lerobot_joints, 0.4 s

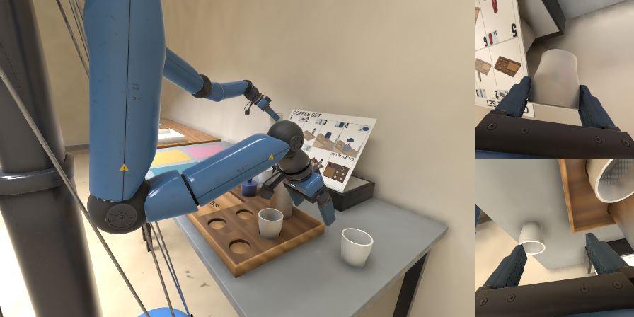R joints 9 -17 129 3 -81 -4, 429 -260 944, 51 -3 -86, 8 100 1, 94. L joints 19 56 40 40 -69 -59, 824 327 1091, 61 -43 -67, 58 82 0, 72. Torso joints 746. Base. Camera -14 -579 1233, 53 80 -30, 84 -55 2
{"right_j1.pos": 9.1, "right_j2.pos": -16.8, "right_j3.pos": 128.7, "right_j4.pos": 3.0, "right_j5.pos": -81.5, "right_j6.pos": -4.0, "right_grip.pos": 100, "left_j1.pos": 18.8, "left_j2.pos": 56.3, "left_j3.pos": 40.5, "left_j4.pos": 40.0, "left_j5.pos": -69.3, "left_j6.pos": -59.1, "left_grip.pos": 77, "t1.pos": 746.4, "forward.pos": 0.0, "left.pos": 0.0, "turn_left.pos": 0.0}

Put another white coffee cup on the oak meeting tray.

{"right_j1.pos": 14.6, "right_j2.pos": -4.2, "right_j3.pos": 115.8, "right_j4.pos": 0.6, "right_j5.pos": -87.8, "right_j6.pos": -1.3, "right_grip.pos": 100, "left_j1.pos": 18.8, "left_j2.pos": 56.2, "left_j3.pos": 40.9, "left_j4.pos": 40.1, "left_j5.pos": -69.5, "left_j6.pos": -59.0, "left_grip.pos": 71, "t1.pos": 746.5, "forward.pos": -0.2, "left.pos": 0.0, "turn_left.pos": 0.0}
